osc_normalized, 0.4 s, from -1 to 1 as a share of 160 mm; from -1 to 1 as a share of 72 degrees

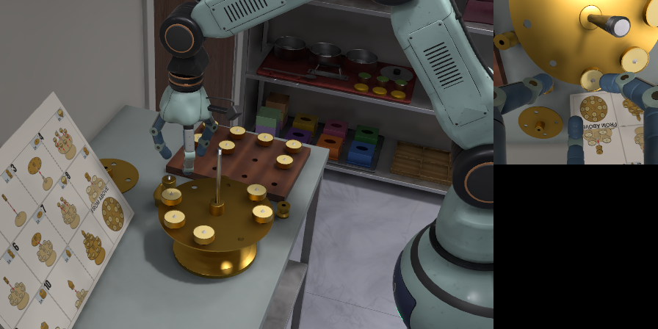R 488 -101 189, 0 0 -100, 73 68 0, 55, tips 0 -35 146, 31 18 146, -31 18 146. Base. Camera 394 942 901, -2 -82 -57, -100 -2 6

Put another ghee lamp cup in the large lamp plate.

[-0.154, -0.598, -0.042, 0.004, 0.002, -0.171, 0.23, 0.000, 0.000, 0.000, 0.000, 0.000, 0.000, 0.000, 0.000, 0.000, 0.000, 0.000, 0.000]
